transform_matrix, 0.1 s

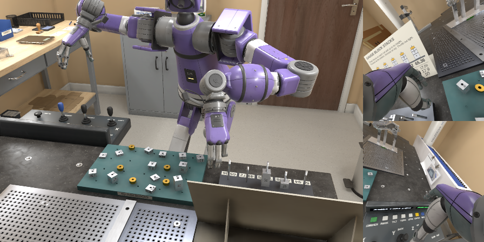R 350 -332 272, 0 0 -100, 95 -30 0, 96, tips 15 -12 123, 21 106 124, 4 106 125, -13 107 122. L 493 314 124, 0 0 -100, -81 -58 0, 33, tips 15 -23 124, 24 -70 126, 6 -70 125, -10 -41 66. Camera 1225 640 695, -76 -44 -48, -50 87 -1
right matrix: 0.297 0.955 0.003 0.350 0.955 -0.297 -0.001 -0.332 0.000 0.003 -1.000 0.272; gripper: 0.096; thumb: 0.015 -0.012 0.123; index: 0.021 0.106 0.124; middle: 0.004 0.106 0.125; ring: -0.013 0.107 0.122
left matrix: 0.580 -0.814 -0.003 0.493 -0.814 -0.580 -0.001 0.314 -0.001 0.003 -1.000 0.124; gripper: 0.033; thumb: 0.015 -0.023 0.124; index: 0.024 -0.070 0.126; middle: 0.006 -0.070 0.125; ring: -0.010 -0.041 0.066

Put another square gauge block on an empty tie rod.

right matrix: 0.297 0.955 0.004 0.350 0.955 -0.297 0.000 -0.332 0.001 0.003 -1.000 0.272
left matrix: 0.642 -0.766 -0.003 0.518 -0.766 -0.642 -0.001 0.271 -0.001 0.003 -1.000 0.118; index: 0.024 -0.071 0.126
